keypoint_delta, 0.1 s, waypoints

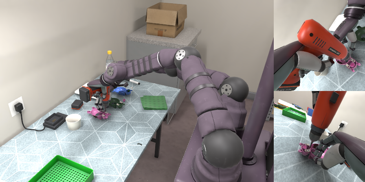R -184 793 1159, -11 91 -39, -74 -34 -58, 0, tips 15 34 139, 24 48 140, 6 49 140, -9 36 58, -23 35 52. L -207 673 1066, -23 97 -8, 73 11 -67, 0, tips 57 -44 128, 18 -23 101, 5 -25 73, -8 -21 68, -19 -20 78. Camera 1505, 1 50 87, 100 -2 0

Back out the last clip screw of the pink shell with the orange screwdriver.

R500506499500500503500500503t502524491i498490496m499486492r500500500l500500500 L499497502501501499501501499t516491489i500502491m499496496r499497496l501501493
